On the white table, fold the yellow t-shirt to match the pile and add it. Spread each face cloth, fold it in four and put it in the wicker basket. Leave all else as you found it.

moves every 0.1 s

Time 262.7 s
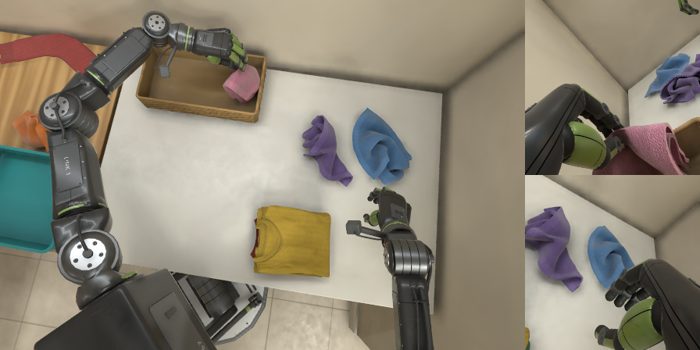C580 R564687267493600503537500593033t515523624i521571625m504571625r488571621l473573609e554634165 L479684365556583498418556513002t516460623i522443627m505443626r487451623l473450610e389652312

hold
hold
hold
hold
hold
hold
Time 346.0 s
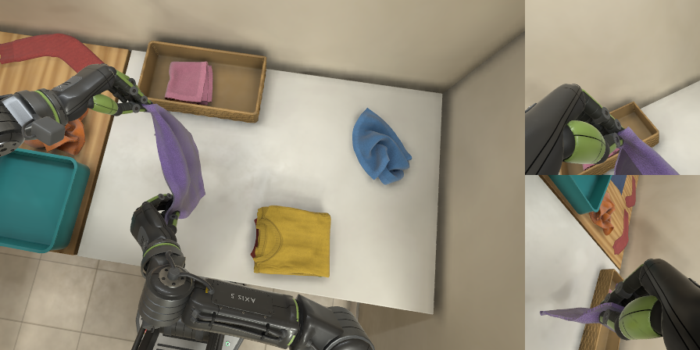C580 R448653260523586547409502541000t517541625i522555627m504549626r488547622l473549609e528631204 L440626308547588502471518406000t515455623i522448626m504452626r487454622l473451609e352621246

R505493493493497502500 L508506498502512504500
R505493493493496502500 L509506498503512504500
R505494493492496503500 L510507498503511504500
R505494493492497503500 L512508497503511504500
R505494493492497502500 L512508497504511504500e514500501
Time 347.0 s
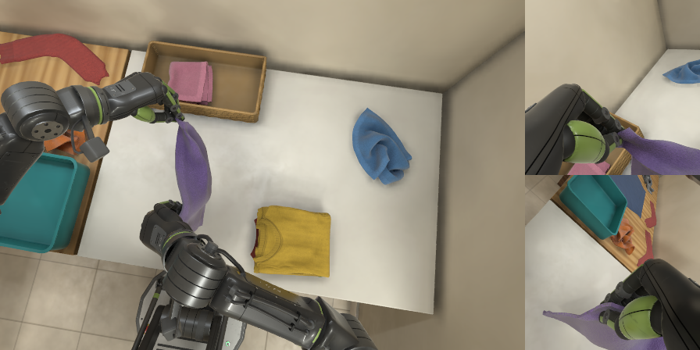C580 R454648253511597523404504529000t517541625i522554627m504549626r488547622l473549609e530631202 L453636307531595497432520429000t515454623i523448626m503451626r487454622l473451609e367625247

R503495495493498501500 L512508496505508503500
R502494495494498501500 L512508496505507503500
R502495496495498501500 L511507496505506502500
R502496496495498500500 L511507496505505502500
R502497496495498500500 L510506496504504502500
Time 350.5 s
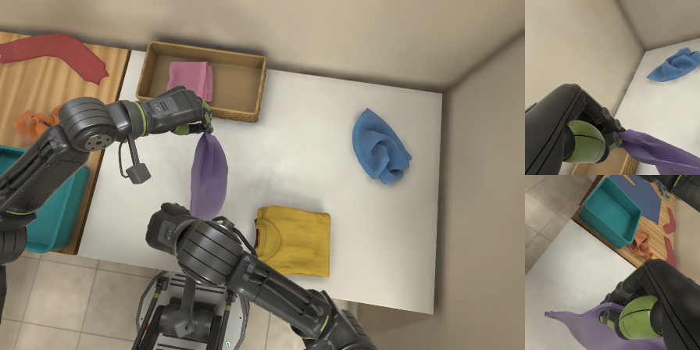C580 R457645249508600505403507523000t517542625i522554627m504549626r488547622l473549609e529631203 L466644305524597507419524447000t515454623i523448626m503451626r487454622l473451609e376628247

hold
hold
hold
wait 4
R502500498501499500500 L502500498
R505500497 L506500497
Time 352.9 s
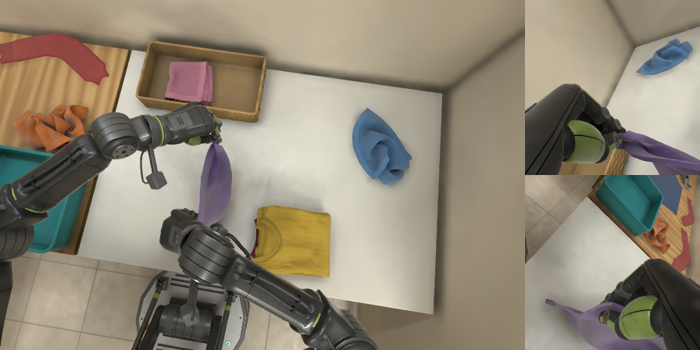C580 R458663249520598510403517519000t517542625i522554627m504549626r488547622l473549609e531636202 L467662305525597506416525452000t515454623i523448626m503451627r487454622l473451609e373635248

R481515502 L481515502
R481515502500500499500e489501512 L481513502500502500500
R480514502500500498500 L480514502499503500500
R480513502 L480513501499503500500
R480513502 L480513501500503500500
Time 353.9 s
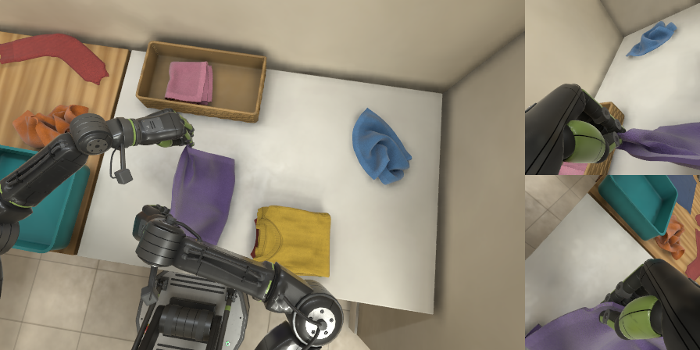C580 R438678252523597509404521519000t517542625i522554627m504549626r488547622l473549609e518641215 L448677308525597504412524459000t515454623i523448626m503451627r487454622l473451609e356648249

R482515502 L482515501
R483515502 L482515501500502500500
R483515502501499501500 L483515501500503500500
R483515501 L482515502
R483515501e488506507 L482516502500502500500e491508498
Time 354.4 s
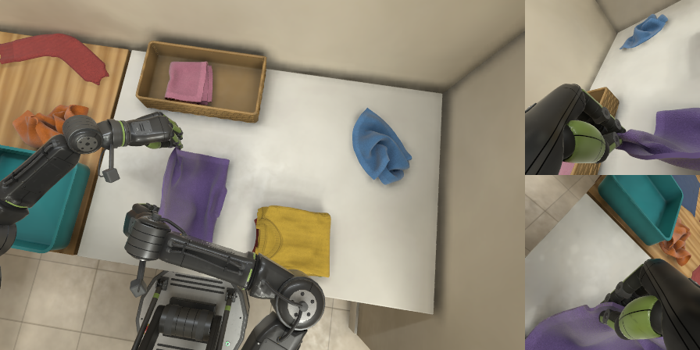C580 R429687253522597510404520518000t517542625i522554627m504549626r488547622l473549609e511645220 L438686309525597503410524463000t515454623i523448626m503451627r487454622l473451609e350654248

R483516502500500501500e488506507 L483516502500502500500
R483516502 L483516502500502500500
R484516502501500501500 L483515502500503500500
R484516502501500501500 L482516502500503500500
R484516502 L483515501500503500500
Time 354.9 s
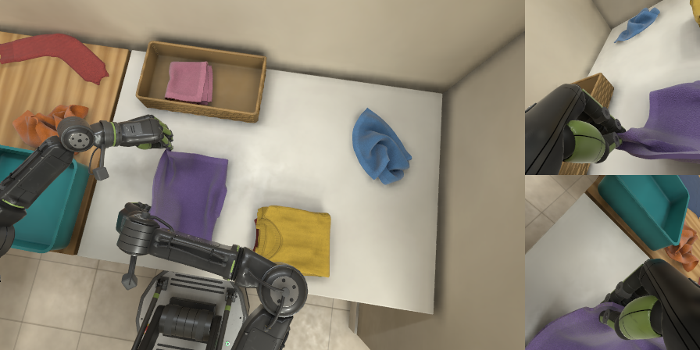C580 R419697255520597510403518519000t517542625i522554627m504549626r488547622l473549609e504649224 L428696311525597502409524467000t515454623i523448626m503451627r487454622l473451609e345659247

R484516501500500501500 L484516501
R484517501 L484516502500502500500
R484516502501500502500 L484517502500503500500
R485517502 L484517501500504500500
R485517502 L485516501500504500500
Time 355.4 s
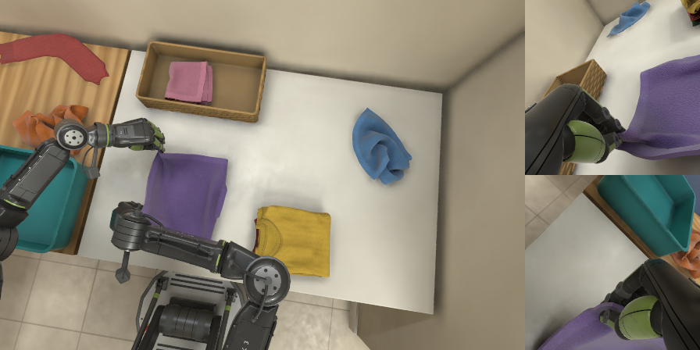C580 R410707256518598510403516519000t517542625i522554627m504549626r488547622l473549609e497655226 L419706312526597500407525472000t515454623i523448626m503451627r487454622l473451609e343664245

R486516501501500501500 L486515501500503501500
R487513501 L487514501500503501500
R489512501500500501500 L488512500
R489511501500500502500 L489511500500502500500
R490510501501500502500 L490509501
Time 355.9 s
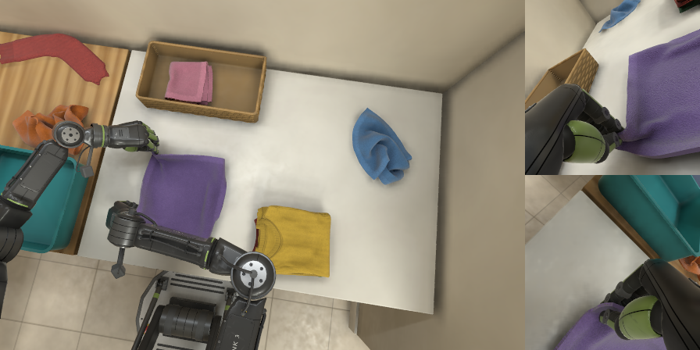C580 R403714258517598510403514519000t517542625i522554627m504549626r488547622l473549609e491661227 L411714313525597499406524476000t514454623i523448626m503451627r487454622l473451609e343668244

R492508500501500502500 L492508500500501500500
R494506500 L492507500500501500500
R494505500501500502500 L493505499
R495504500 L495504499501501500500
R497503499500500501500 L496502500
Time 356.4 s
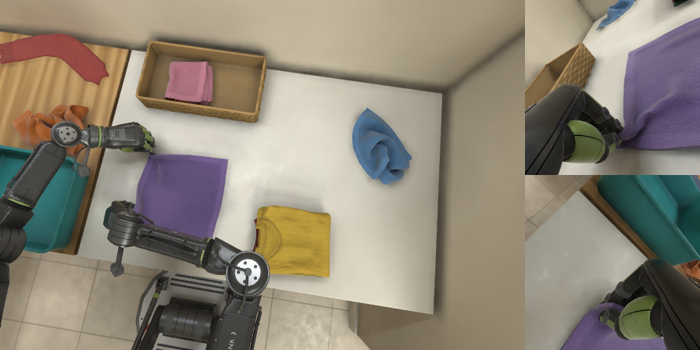C580 R398718258514598511403511519000t517542625i522554627m504549626r488547622l473549609e488664227 L407718314525597499406525478000t514454623i523448626m503451627r487454622l473451609e344669243

R498501499500500501500
R500500499 L500499499
hold
hold
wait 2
R502499499 L503498498
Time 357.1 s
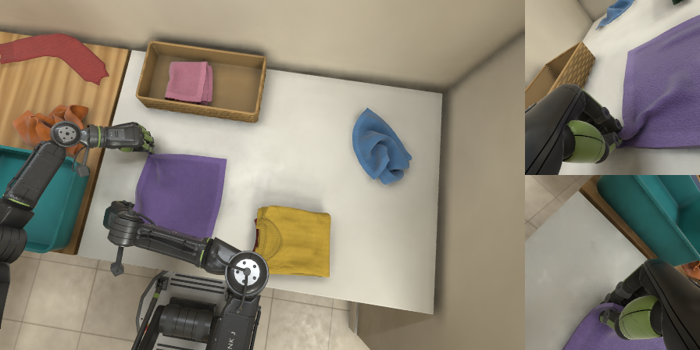C580 R398719258513599511402511519000t517542625i522554627m504549626r488547622l473549609e488664227 L406718314525597499406525478000t514454623i523448626m503451627r487454622l473451609e344670243

hold
R502499499
hold
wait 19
L500499499500500501500t508458470i494532482
R500498499t503537479i497476489m501492494r499505500l498505501 Lt506469480i496522488m501508493r500494501l499496501
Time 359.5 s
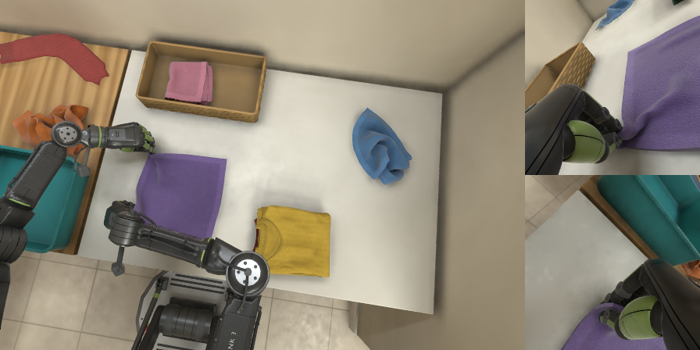C580 R398719258513599511402511519000t517542625i522554627m504549626r488547622l473549609e488664227 L407718314525597499405524478000t514454623i523448626m503451627r487454622l473451609e344669243

Rt500508494i499499498m500509499r500512501l498513501 L501498499500500501500t502497496i498501498m501492498r499482502l498486501
Rt498484500i499514499m500519500r500522501l499519500 L501498499500501501500t501521501i499484500m500477501r499480500l499479500
R500499499t498479500i499518499m500515499r500516500l501519499 L500498499500501502500t501526503i499483499m501484500r501486499l500484500
Rt498477501i499516498m500515499r501509499 L500499499t501528503i498483498m502485499r501491498l501492499
R500499499t499490500i500506499m500507499r500506499 L500499499499500501500t500511501i499493499m501495499r501494499l501495499
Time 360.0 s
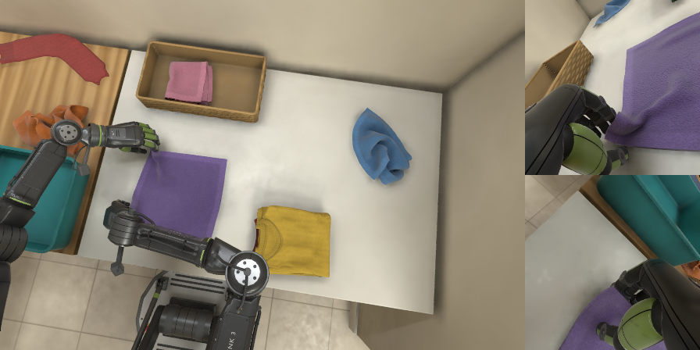C580 R398719258513599511402511519026t515527624i521569626m504566625r487567622l472570610e488664227 L407718315523597498405522479026t515473624i522432626m503432626r487433622l472431610e345669244

R499499499t500498501m500504501e499497501 L500499500499500501500t500502500
R496499499500500501500t500502501m500500501 L498498502500499502500t500497500i500502501m500501500
R493499499500500502500 L495498503500499504500l500499500
R491499498500500502500 L493498504499499504500
R491499499500500502500 L494498504499499504500
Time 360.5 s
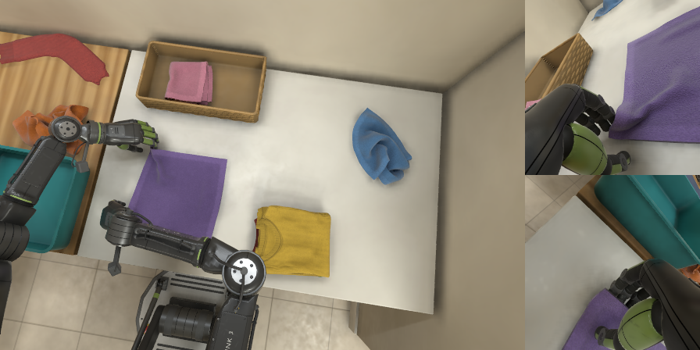C580 R395719258511599511402509519034t515522625i521572625m504571626r487572622l472574609e486664227 L404718316518598497404517477034t515478625i520429626m504429625r488428621l472427609e348667245

R490499499499500502500 L495499504499499504500
R490499498499500502500 L495499504500499504500
R491499498500500502500 L495498504500499504500
R491499499500500502500 L494498504499499504500
R491499499500500502500 L494498504499499504500
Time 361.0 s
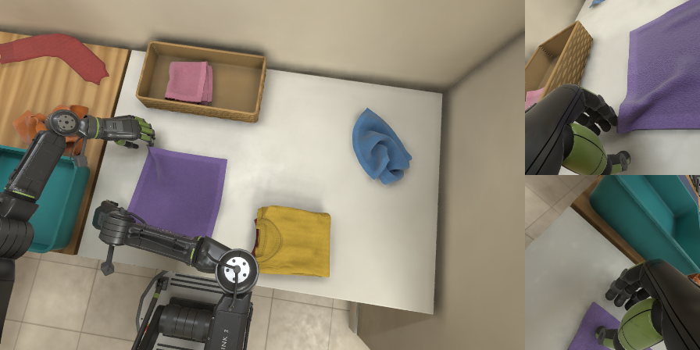C580 R389719258508599510402506519034t515522625i521572625m504571626r487572622l472574609e482666228 L401718319512599496404510475034t515478625i520429626m504429625r488428621l472426609e353663247

R491499499500500502500 L495498504499499503500
R495498499500500502500 L497499501500500502500
hold
hold
R500499498
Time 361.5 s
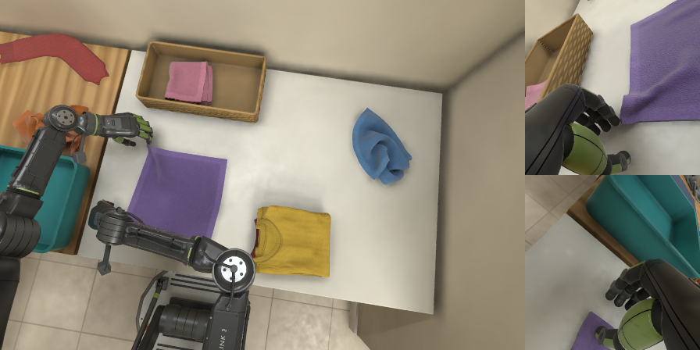C580 R387719258505599510402503519034t515522625i521572625m504571626r487572622l472574609e481666228 L399718321509600495404507475034t515478625i520429626m504429625r488428621l472426609e358661248

hold
hold
hold
L501498497
hold
L500498497
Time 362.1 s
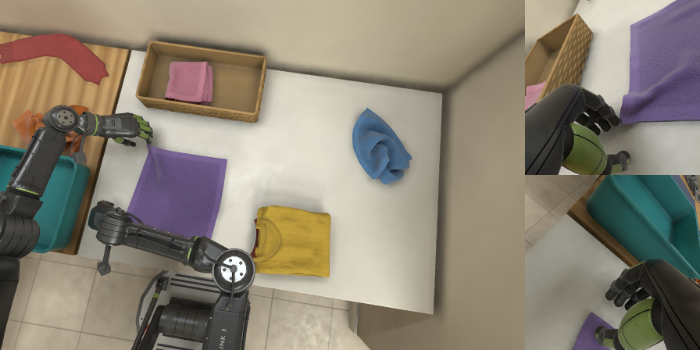C580 R387719258505599510402503519034t515522625i521572625m504571626r487572622l472574609e481666228 L399718321509600495404507475034t515478625i520429626m504429625r488428621l472426609e357661248

hold
hold
R501495499 L500496498500499500500
R501490499499500501500 L500493499499499501500
R501486500498501502500 L499491499499499501500
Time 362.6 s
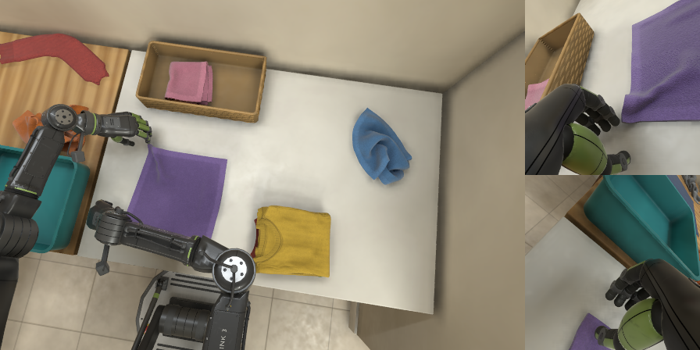C580 R387716258504600509402503519034t515522625i521572625m504571626r487572622l472574609e481666228 L399717321508600494404506474034t515478625i520429626m504429625r488428621l472426609e357661248

R502483500497501502500 L501489499499499501500
R503480500497502502500 L499488500499498501500
R504479500497503503500 L499485500499498501500
R506478500497504502500 L499485499498497501500
R509477501496505501500e509488501 L500485498498496501500
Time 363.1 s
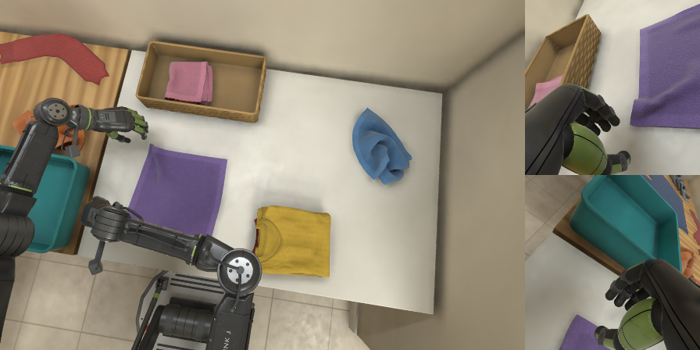C580 R389706258501600503403500524034t515522625i521572625m504571626r487572622l472574609e484662228 L398710322507599492405504469034t515478625i520429626m504429625r488428621l472426609e357657248

R516477502496507502500e514487500 L500484498498495501500
R523478504496510502500 L500484497498493501500
R530479505497512501500 L502485496498492501500e482493499
R534481507497513501500 L501487495498491501500e481495498
R535485508497514501500 L501488494498490501500e482497498
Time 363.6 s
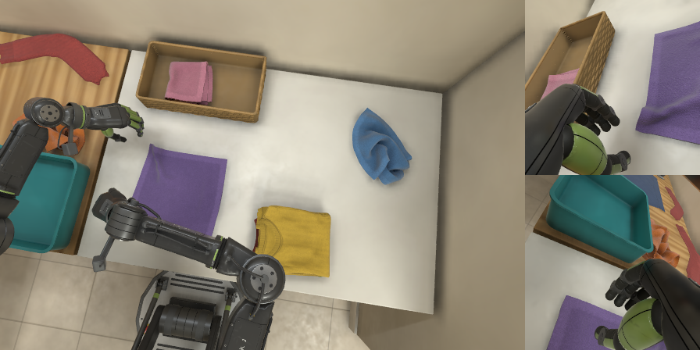C580 R401696261498600497409500541034t515522625i521572625m504571626r487572622l472574609e495656227 L398704321506599489409501458034t515478625i520429626m504429625r488428621l472426609e348655248

R534489508497514501500 L502491494498490500500e484498497
R532493509498513501500 L501495495499490500500
R531496510498513501500 L501497496499491500500
R530499512498513501500 L502499495499491499500
R530500513498513502500 L503499495499491499500
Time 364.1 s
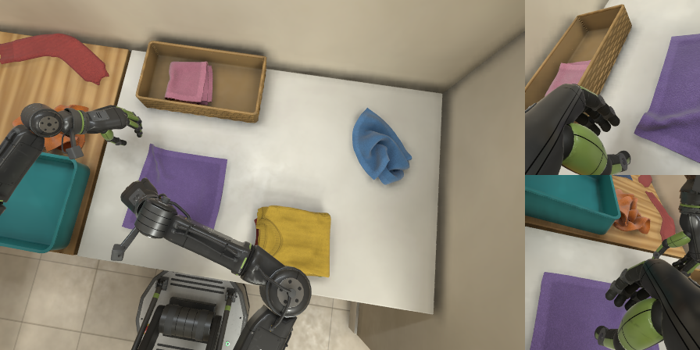C580 R419694268494600493423500564034t515522625i521572625m504571626r487572622l472574609e507655221 L399702319509599487419500441034t515478625i520429626m504429625r488428621l472426609e339654246

R530500515499513502500 L502499495500491499500
R531500516499513501500 L503499495500491499500
R531500517499513501500 L502500495499491500500
R530500518499513501500 L503500495499491500500
R529500519499513501500 L503499496500491499500
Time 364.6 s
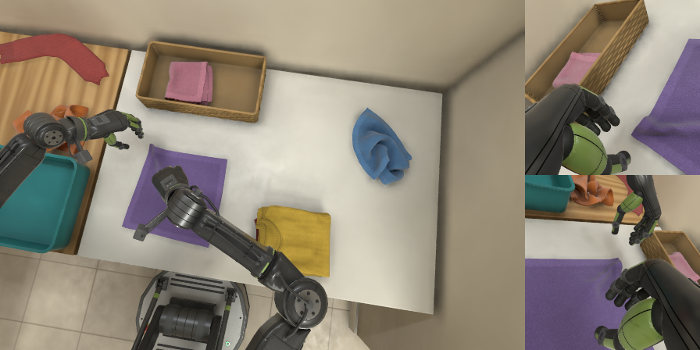C580 R433694276490599492439500580034t515522625i521572625m504571626r487572622l472574609e515656216 L400702317512599488429500429034t515478625i520429626m504429625r488428621l472426609e334654244

R528500519500514501500 L503500495500491499500
R525500518500514501500e506497496 L503500495500491500500
R524501518500514500500 L503500495500491500500
R523502518500513500500 L504502495500491500500
R521505517500513500500 L504503495500491500500e499496500
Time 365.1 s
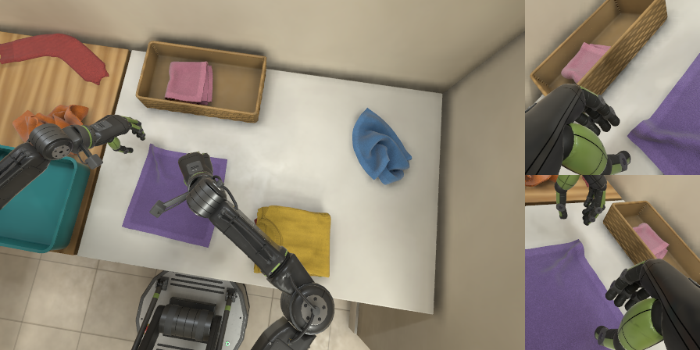C580 R448695288487599494464500593034t515522625i521572625m504571626r487572622l472574609e518655214 L402704315514599490444500417034t515478625i520429626m504429625r488428621l472426609e331653243

R520510517501514500500 L503505495500491500500e499497500
R518515516501514499500 L503506495500490500500e499498500
R517519515500513499500 L503509495500491500500e500501500
R515519515500512500500 L503508496500492500500e501501500
R513519514501511500500 L503508496500493500500
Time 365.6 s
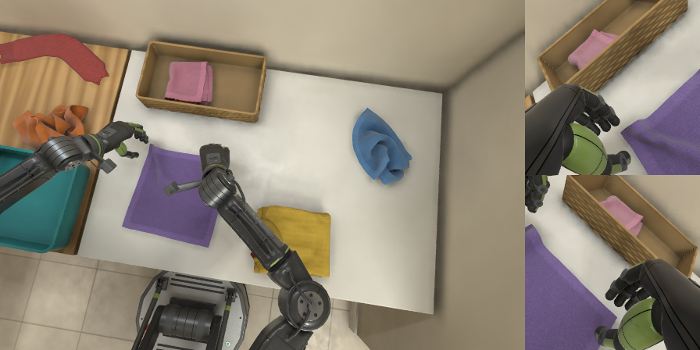C580 R457705298486599498487501599034t515522625i521572625m504571626r487572622l472574609e517658214 L404708313516598493458500409034t515478625i520429626m504429625r488428621l472426609e330652243

R511519512501510500500 L503507496500494500500
R508515509500509500500 L503506496500495500500
R506513507500507500500 L502505497500495500500
R505510506501505499500 L501504497500496500500
R504507504501504499500 L501503498500497500500
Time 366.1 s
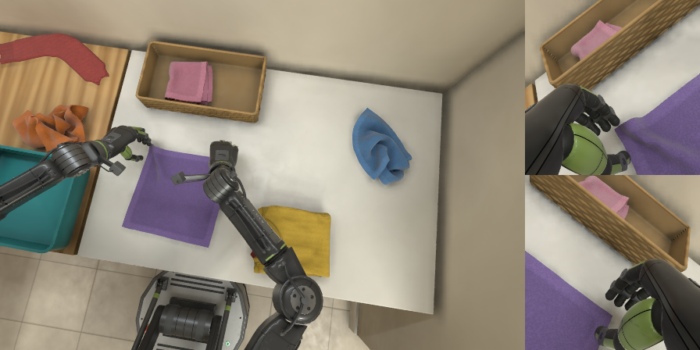C580 R461713303486599500501500600034t515522625i521572625m504571626r487572622l472574609e514662215 L405711312517598494467500406034t515478625i520429626m504429625r488428621l472426609e330653243

R502503501500502500500
L500499499
R500499499
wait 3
L499499500
R499499499
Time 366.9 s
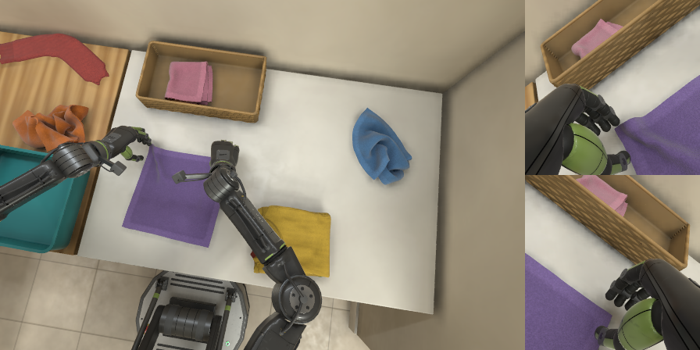C580 R461713303486599500502500600034t515522625i521572625m504571626r487572622l472574609e514663216 L405712312517598494467500405034t515478625i520429626m504429625r488428621l472426609e330653243

hold
hold
hold
R500501499 L501502499
R500506498 L501506499
R499511498 L501509498
